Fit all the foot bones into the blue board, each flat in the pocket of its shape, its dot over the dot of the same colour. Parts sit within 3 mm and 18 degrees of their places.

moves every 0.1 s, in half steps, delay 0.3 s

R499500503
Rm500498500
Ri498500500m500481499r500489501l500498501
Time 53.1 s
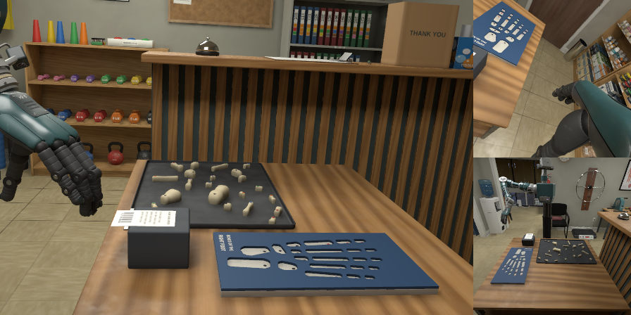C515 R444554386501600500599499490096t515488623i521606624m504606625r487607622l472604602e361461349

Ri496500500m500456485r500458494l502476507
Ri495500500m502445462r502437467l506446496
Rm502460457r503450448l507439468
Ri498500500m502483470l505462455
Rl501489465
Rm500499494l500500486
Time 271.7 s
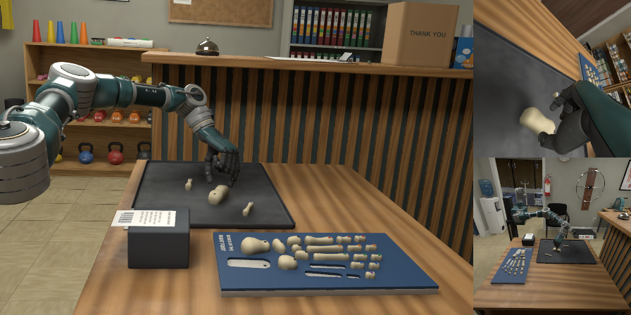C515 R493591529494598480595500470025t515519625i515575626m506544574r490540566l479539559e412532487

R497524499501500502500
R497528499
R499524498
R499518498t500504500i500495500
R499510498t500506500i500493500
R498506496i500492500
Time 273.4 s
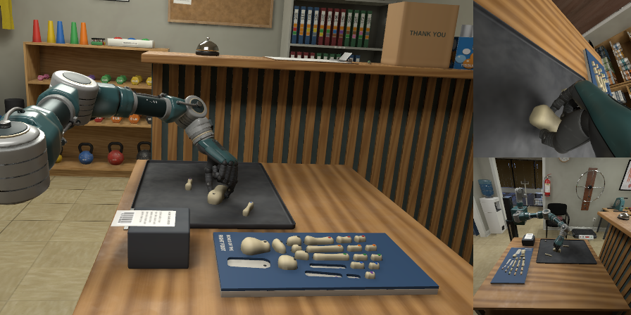C515 R493599529493598480595501470017t515524624i515567626m507544569r490540562l479540556e412537488

R497434499
R499438498
R498460496
R498484496
hold
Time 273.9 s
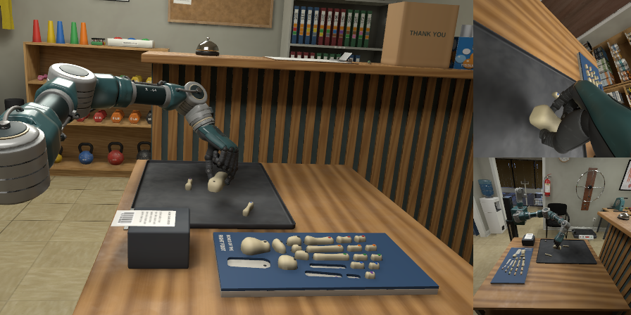C515 R493587529493598480595501470017t515524624i515567626m507544567r491541559l479540553e412531487

hold
R505498496500498500500
R514498492500492500500
R544498482502480499500e512504502
R578498468502464499500e522494500
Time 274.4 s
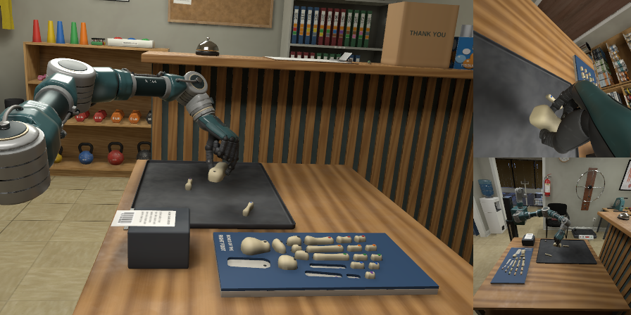C515 R493583529493598480595501470017t515524624i515567626m507544567r491541559l479540553e412530487

R615498449502448499500e543468493
R635496434504434498500e566434482
R636496421504428498500e593406464
R623496414504426498500e620386439
R602496411504428498500e638376405
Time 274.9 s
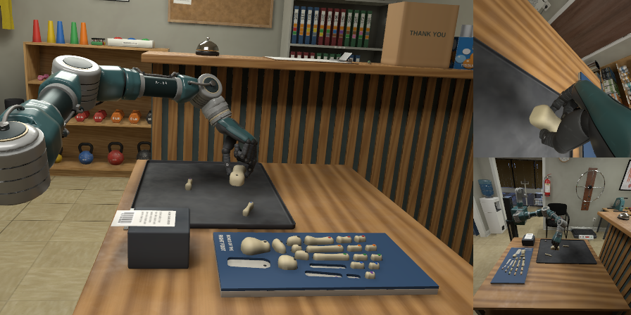C515 R517584520500598480600502507017t515524624i515567626m507544567r491541559l479540553e421523485

R584496408504430498500e647386378
R559496405502434499500e642406356
R540498402502438499500e630430342
R516500401503440501500t501506499m500500499r499501499e608452335
R497500398503442501500e583468343
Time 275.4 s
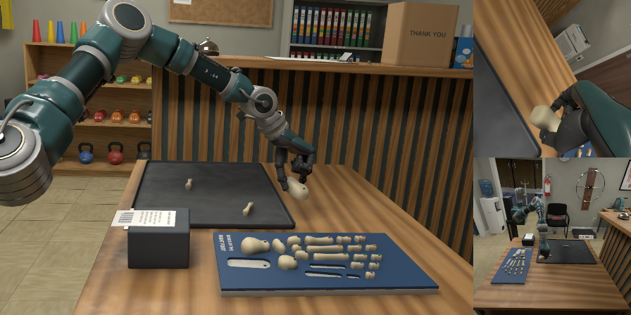C515 R543583498511598486577501564017t515524624i515567626m507544567r491541559l479540553e454493459

R476500398500446500500e548476373
R461500397500452500500e508478430
R440498395501454502500e477476475
R423494391500456500500e461474499
R401496385500458500500e451474513
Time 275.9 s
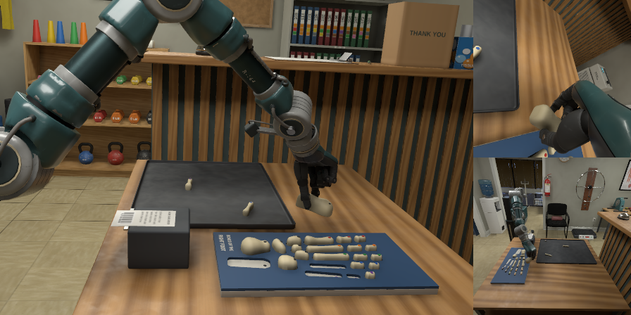C515 R542584475515599493541500591017t516524624i515567626m507544566r490542559l479540553e470483424

R388498384501462502500e448480536
R393502401501470502500e459494553
R409510425498476501500e475508562
R440522453498486501500e500520558
R469530476498492501500e518528551
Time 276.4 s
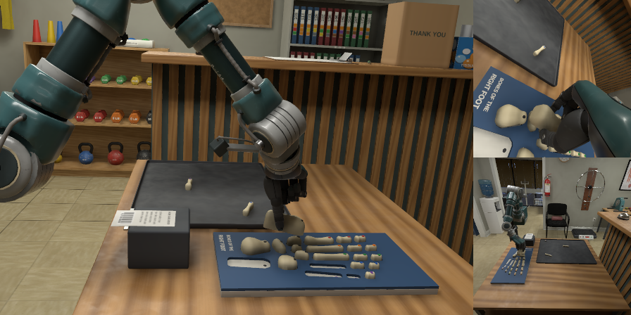C515 R519584446516599500506499600017t516524624i515567626m507544566r490542559l479540553e458476427

R489530489e525530540
R496524495e520526529
R497512497498500501500
hold
hold
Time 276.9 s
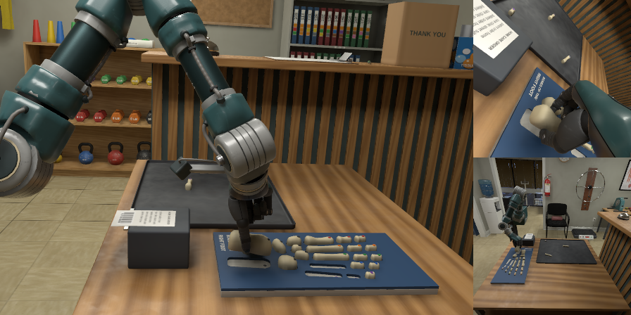C515 R509591437515599501497499600017t516524624i515567626m507544566r490542559l479540553e460482438

hold
R498504501501498497500e507508508
R496510502502498495500e509514516
R496512502500498496500e510516520
R496512500e511516517
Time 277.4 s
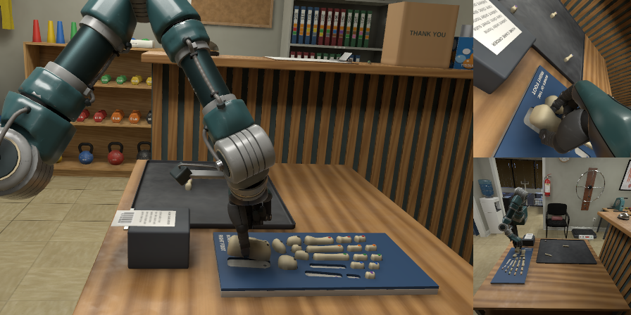C515 R509591437515599501497500600017t516524624i515567626m507544566r490542559l479540553e460482439

R497512499e515514509
R499512498e514512503
R501506497
R501504497501500497500t500505500i500495499
R499504498501500493500t500502500i500498500e505506507
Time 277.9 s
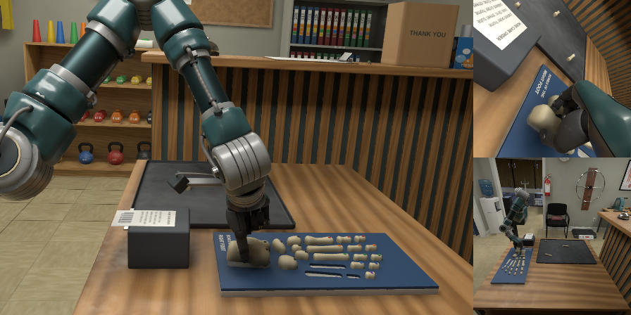C515 R508595438518598501496500600017t516524624i515567626m507544566r490542559l479540553e462486443

R496506500501500487500t500499500i500501500e500508515
Ri500501500
Rt500498500i500502500
Rt500498500i500502500
Rt500497500i500503500
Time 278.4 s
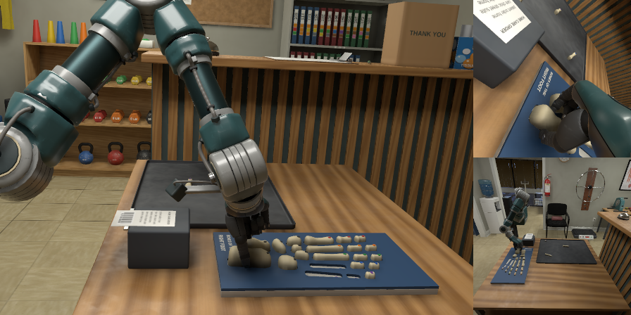C515 R509597438524597502496499600019t516522625i515569626m507544566r490542559l479540553e462487444

Rt500499500i500504500m500500503r500500502l500500502
Rt500501500i500502500m500500505r500500503l500498503
R497494499m500500505r500500503
R497484499i500501499l501499502
R496472502r500500502
R495460504500498500500t499502500i500497500m499500503r500499504l500501503
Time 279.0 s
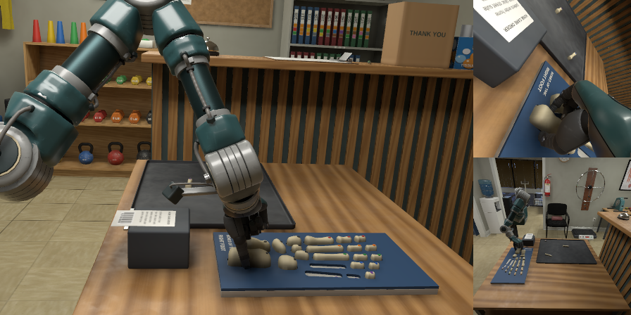C515 R509597438524597502496499600022t516521625i515572626m507544570r490542561l478539555e462487444

R490452523500490500500t499505500i500496500
R483450548500480500500t500505500i500495500
R471464578500468500500t500505500i500494500m500500501
R464484603498456501500t500505500
R459496622498450501500t500502500i500498500
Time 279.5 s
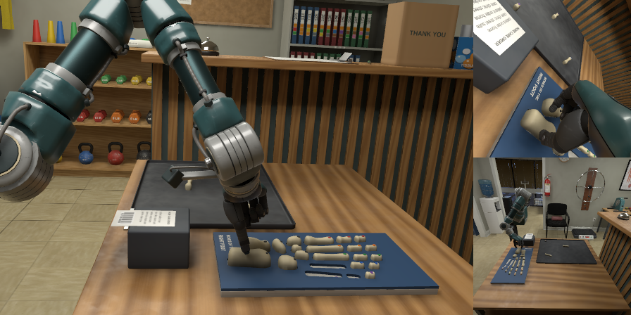C515 R508588441524597503491499600017t515524625i515570626m506543574r490541565l478539559e452483447

R458500629499448503500t500506498i500494498m500500498r500500498l501500499e472512531
R454500631501446502500t500500499i500498500m500501500r500499500l501500500e479514528
R456498630501446502500t500504499i500495499m500500499r500500499l501500500e485520532
R456498630501446502500t500503500m500500497r500500497l500500498
R456498630501446502500i500496499
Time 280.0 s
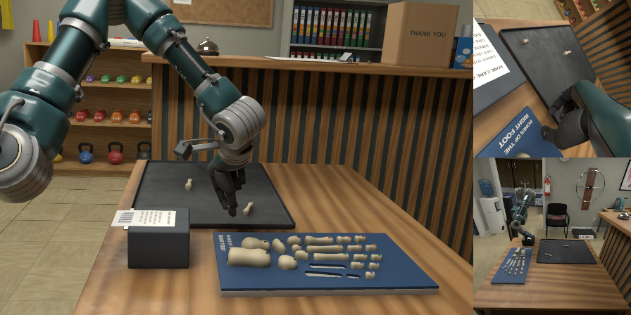C515 R498584471520597510452501588007t515531624i515563625m506543573r490541565l479539559e441484455

R456500630501446502500t500497501i500503501m500500502r500500502l500500501
R456500632500446500500m500500502r500500502l500500502
R456500632500446500500i499504501m500500502r500500502e512556545
R454500631501446502500m500500501r500500501e520564544
R457498623503450501500l501500501
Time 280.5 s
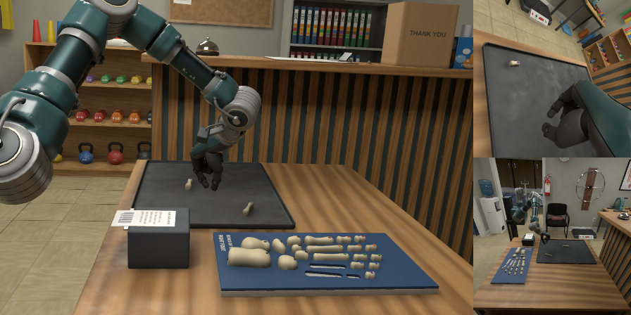C515 R486584506512598517416501554005t515532624i516561625m506543572r490540564l478539558e438494467

R462498615503454501500m500500501e518594551
R467506600500460500500
R473520582500466500500e531610539
R480530558503476501500e531598528
R487534531503486501500
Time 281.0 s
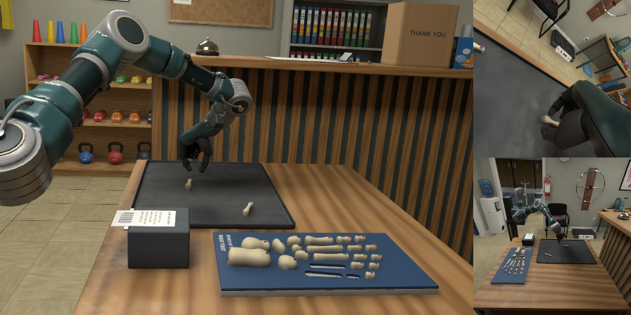C515 R475584539503598520401500512009t515530624i515564625m506543574r490540566l479539560e442515479

R494532511
R498524501
R498518496
hold
hold
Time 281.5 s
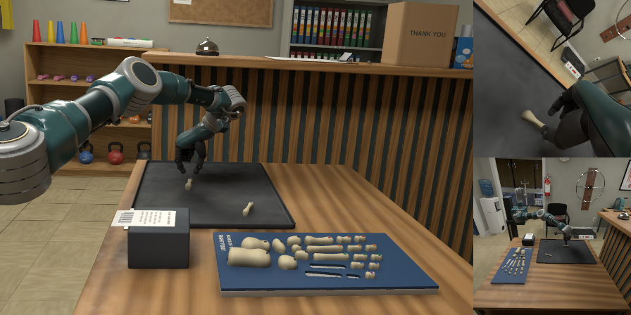C515 R471592550499598520400500496009t515530624i515564626m506543574r490540566l479539560e446530483

hold
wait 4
R498504496
R498512496502502499500
R498518496
R497518497t500503500i501497500
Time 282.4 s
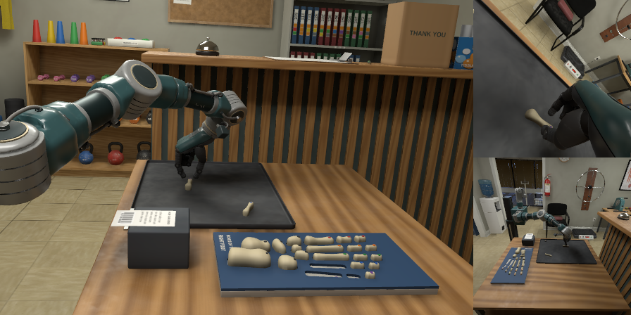C515 R471594550499598521400500497009t515530624i515564626m506543574r490540566l479539560e446530483

R497516497t500505500i501495500
R498510496i501495500
R498504496t500504500i500495500
Rt499504500i500495500
Rt500501500i500498500
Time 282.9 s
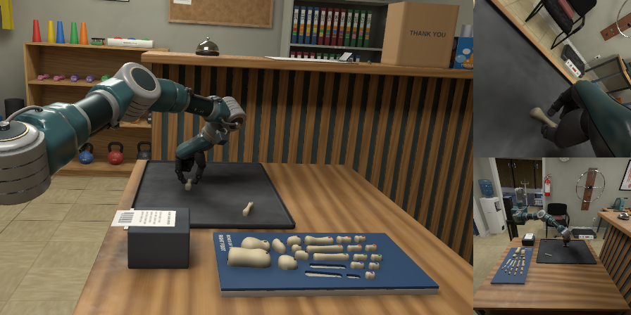C515 R471599550500598521400500497004t515533624i516560626m506543574r490540566l479539560e445532484

Rt501504499i501495498m500500499r500500499l500500499
Rt501505498i501493497m500500497r500500497l500500497
Rt500507498i501492498
R498498496m500500497r500500497l501500497
R498490496m500500497r500500497l501500498
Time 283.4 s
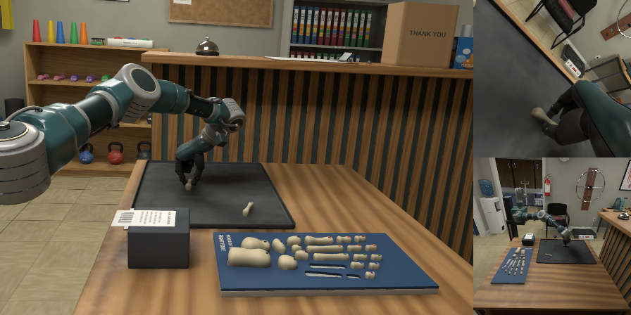C515 R471599550500598521400500497000t515535624i516558625m506544572r490540564l479539558e445532484

R498480496t501507498m500500497l500501498
R500466494500502500500
R502456488499504498500m500500497r500501498l500501498
R515446468499512498500
R529444443500520500500
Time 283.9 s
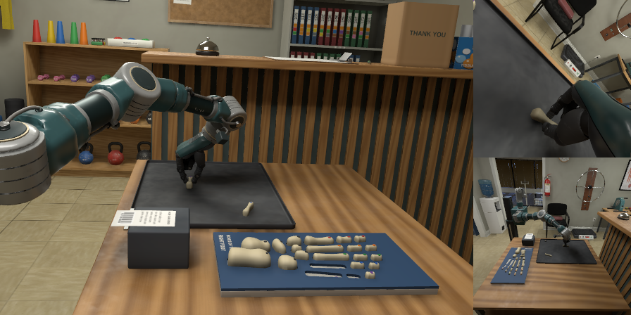C515 R472595549500598521400500498000t515535624i516557626m506544568r490540561l479540555e445530483

R548454411500532500500
R563470390498542501500e492428469
R571484376498546501500e504438468
R574494373498548501500e513452469
R573498371497548499500e522462469
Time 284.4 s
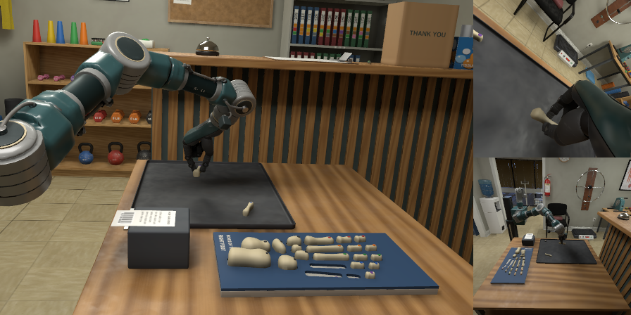C515 R481585533505598520402501520000t515535624i516557626m506544566r490541559l479541553e440513478

R573498371496548500500e531470470
R575498370496550502500e540476471
R576498372498550501500e546484470
R576498372498548501500e552490468
R574496373498548501500e556494467
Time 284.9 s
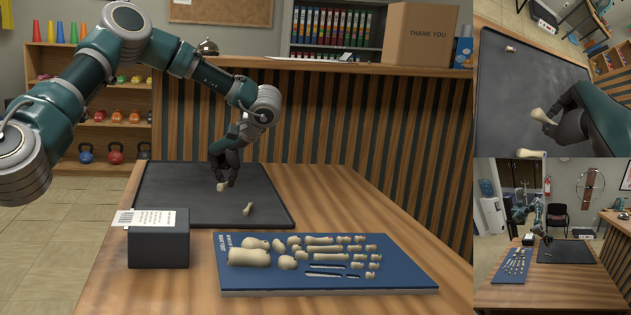C515 R501584499511598515420500560000t515535624i516557626m506544566r490541559l479541553e446501470

R574496373498548501500e560498463
R576498372498548501500e564502461
R576498372496548502500e567508458
R574498373498548501500
R573498376498548501500
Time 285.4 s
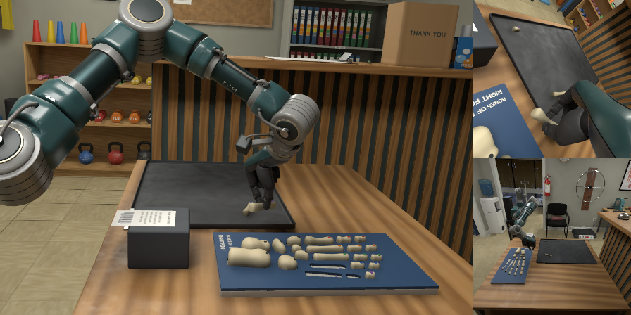C515 R522584466515599508453500589000t515535624i516557626m506544566r490541559l479541553e460499460

R569498382498546501500
R556504404500536500500
R542514427500528500500
R524524458500516500500
R510530481499508498500
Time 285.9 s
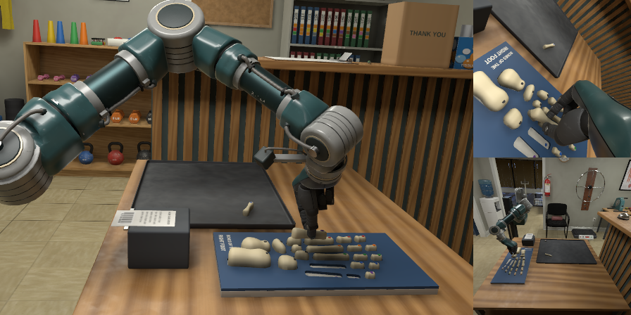C515 R540584436515599501492500600000t515535624i516557626m506544566r490541559l479541553e476503449

R502528495499502498500
R499522498
R497512499
hold
hold
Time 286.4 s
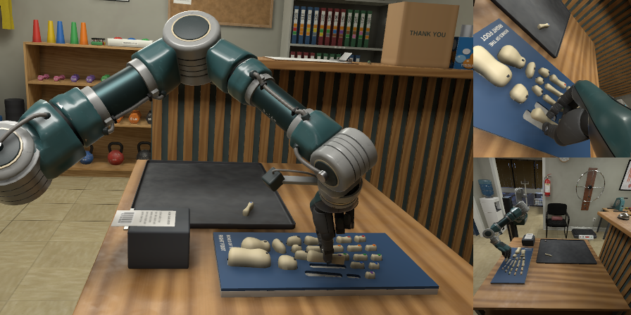C515 R544591430515599500500500600000t515535624i516557626m506544566r490541559l479541553e481507446

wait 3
R500500500
hold
R498500501
hold
hold
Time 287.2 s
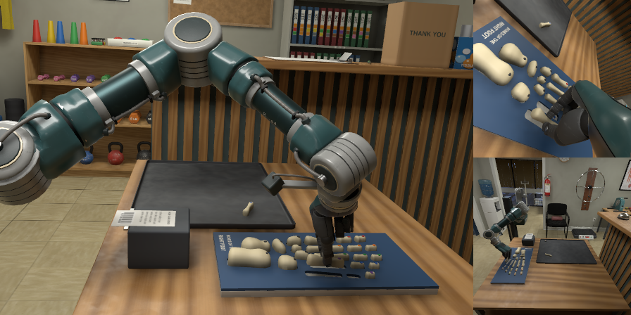C515 R544592430515599500500500600000t515535624i516557626m506544566r490541559l479541553e481507446

hold
R498506501501502502500
R496512502502504504500
R496516502
R496514500
R497512499e508504493
R499510498e507502491
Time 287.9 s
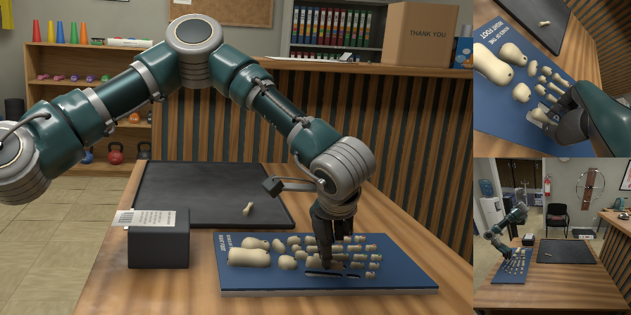C515 R544594431513599500502500600000t515535624i516557626m506544566r490541559l479541553e482508446

R501506497
R502502499t501505499i501495498r500501500
R502502499t500502500i500498500r500501500
R499504498t500499500i500501500r500499500
R497502499t500499500i500501500r500499500
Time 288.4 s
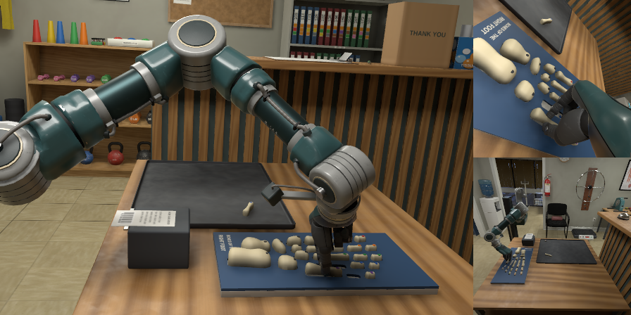C515 R544597431513599500502500600000t515535624i516557626m506544566r490541559l479541553e483508445

Rt500498500i500502500
Rt500498500i500503500
Rt500497500i499505500
Rt500498500
Rt500500499i499505500
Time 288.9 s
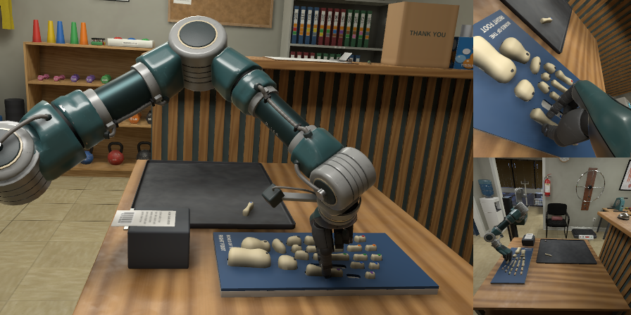C515 R544597431513599500502500600004t515533625i516559626m506544566r490541559l479541553e483508445

hold
R499490498
R497480499
R497468503500498500500m500500502r500500502l500500502
R493458509500494500500t500498501m500500505l500500503
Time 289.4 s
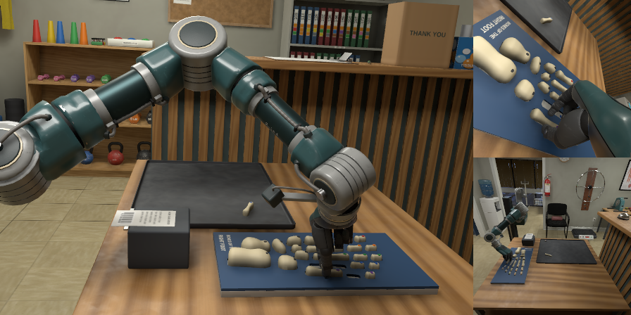C515 R544597431513599500502500600007t515532624i515564626m507544566r490541559l479541553e483508445

R486448529500486500500l500500503
R476448553499474503500t500498500i500499499m500500505r500500502
R465466583498460505500m500500502l500500502
R457488608498448505500m500500502r500500502
R454498620498442505500m500500502r500500502e478504531
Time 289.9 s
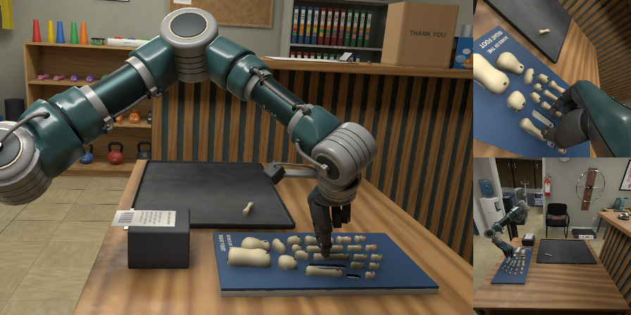C515 R542586437513599501491500600009t515530625i515565626m507543571r490541562l478541556e477504448

R452500625499440507500r500500502l500499501e480508530
R450498626499438507500r500500502e483518533
R449500624498438505500r500500502e484526535
R449500624498440505500l501500501e488532535
R449498624496440506500e495542535
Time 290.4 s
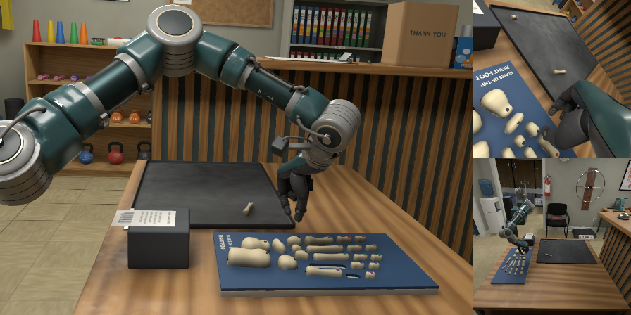C515 R528584471505600504439501579009t515529624i515564625m507543574r490540565l478540559e470505458

R451498624495440504500l501500501e501552534
R452502616497444503500e506562530
R460518594497454503500e510568524
R469532568498466501500e517568521
R483538539500480500500
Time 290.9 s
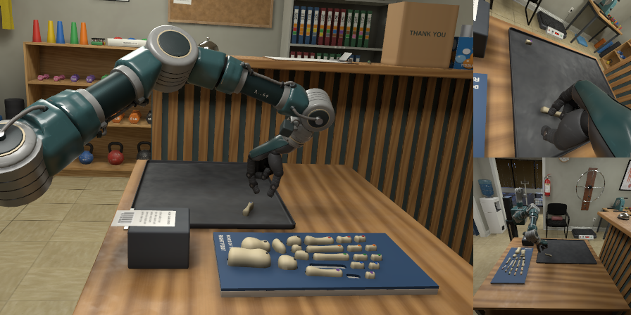C515 R517585501501600501409501541009t515529624i515564625m507543574r490540566l479540560e467515467

R492534516501492502500
R496528502
R497522499
R497512497
hold
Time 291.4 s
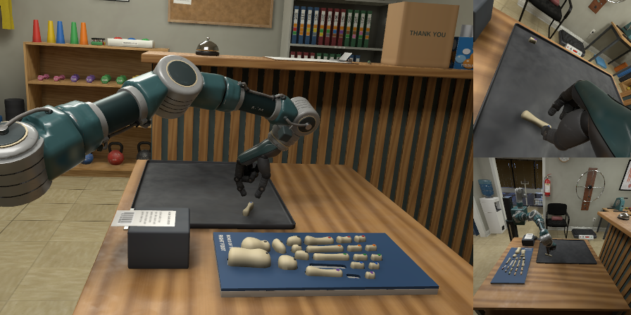C515 R513593511500600499403500525009t515529624i515564625m507543574r490540566l479540560e469527471

hold
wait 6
R497504497502500499500
R497510497
R497514497
R499516498t500502500i500498500
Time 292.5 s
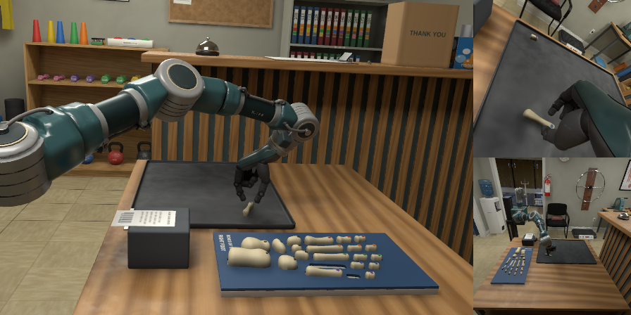C515 R513595511500600500403500525009t515529624i515564625m507543574r490540566l479540560e468528471

R499514498t500504500i500496500
R497508497
R497504497t500504500i500496500
R497500497t500504500i500496500
Ri500496500
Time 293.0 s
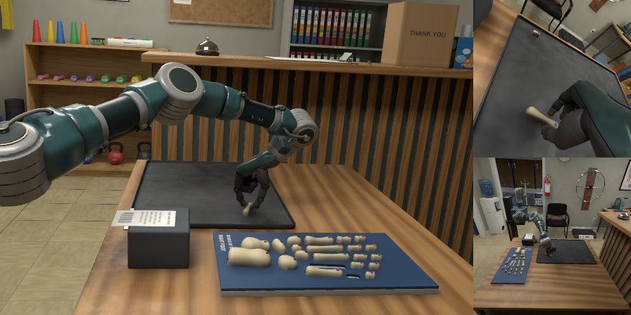C515 R513599511500600500403500525006t515532624i515562625m507543574r490540566l479540560e469530472

Rt500504500
Rt501502499i501497499
Rt501505498i501495498m500500497r500500497l500500497
R497496497
R497490497t500506499i500494499m500500497
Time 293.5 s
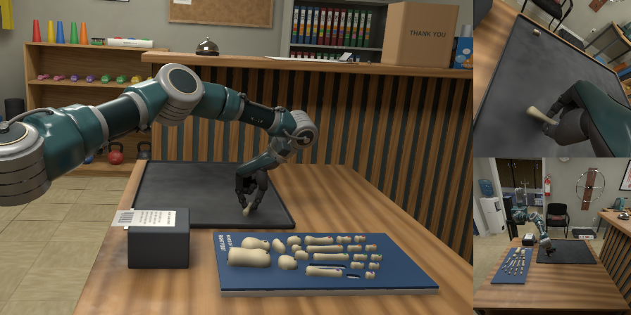C515 R513599511500600500403500525000t515535625i516558626m507543574r490540566l479540560e469530472

R497480497m500500497r500500497l500500498
R500466494m500500497l500500498
R503456486501504497500i501494498m500500497r499500497l500500498e506472489
R515448464501518497500e503454481
R528444437502530499500t501506498m500501498r500501498l500501499
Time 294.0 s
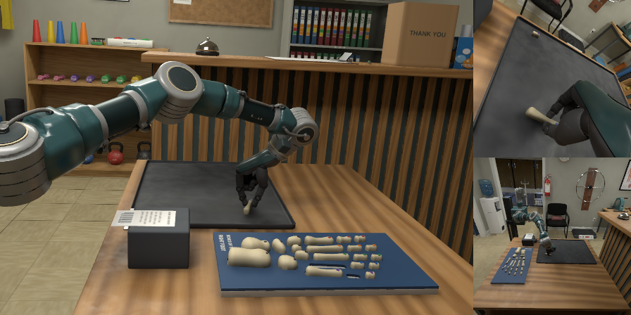C515 R513596511500600500403500525000t515536624i516557626m507544569r491540562l479540556e468528471

R545454404504546498500
R557470380504558498500
R565486363504566498500e527456450
R568494358501570497500e535468447
R568498358501570497500e537480448
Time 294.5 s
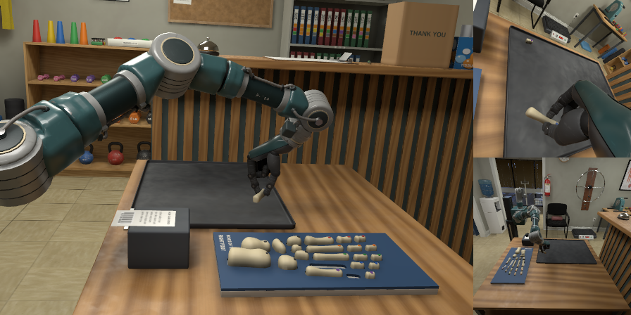C515 R522584492502600503416500554000t515536624i516557626m507545567r490541559l478541554e469513464

R567498361501568497500e540490449
R566498365500566496500e542498450
R562500371500564496500
R552506393500554496500
R539516420501540497500
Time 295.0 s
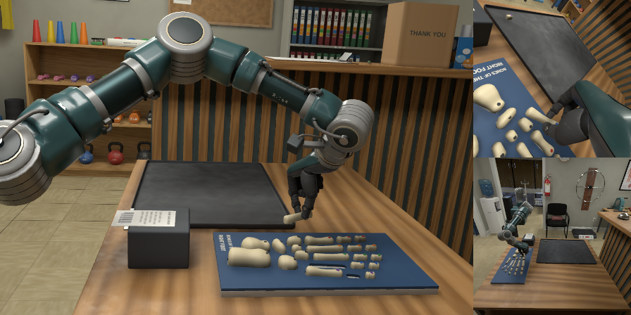C515 R542584453505600502469500595000t515536624i516557626m507545567r490541559l478541554e477506451

R522526454499522498500
R509530479499510498500
R501528493
R498522496
R497512499
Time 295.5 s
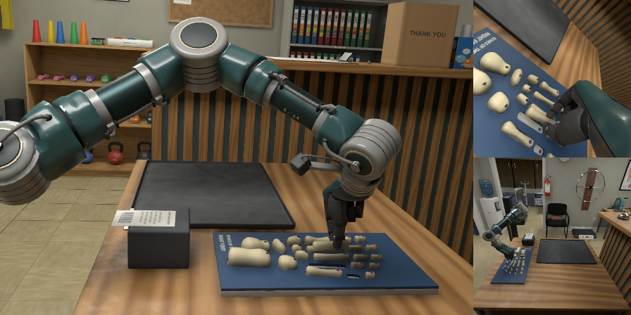C515 R550590438507600501495499600000t515536624i516557626m507545567r490541559l478541554e484509445

hold
hold
hold
R496504502500506500500
R494508502501510502500
R496510502501508502500
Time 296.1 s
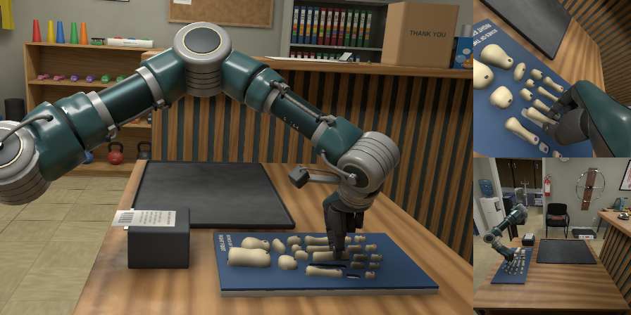C515 R550592438507600501494499600000t515536624i516557626m507545567r490541559l478541554e485511445

R497510499
R497512499
R497512499
R495508498
R495504498501500502500t501504499i501496499
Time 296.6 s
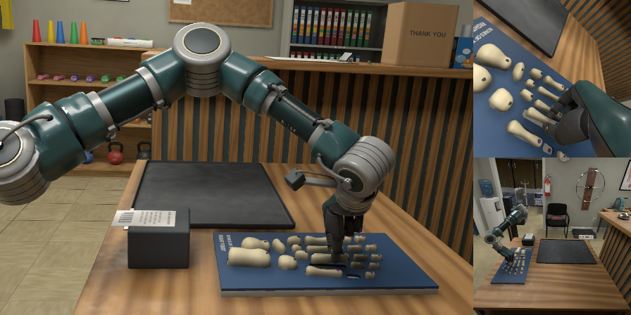C515 R550595438506600501500499600000t515536624i516557626m507545567r490541559l478541554e485511445

R497502499501500508500t500501500i500499500
R502502499499500513500t500499500i500501500e518514482
Rt500499500i500501500
R499500498500500504500t500498500i500502500
Rt500498500i499503500
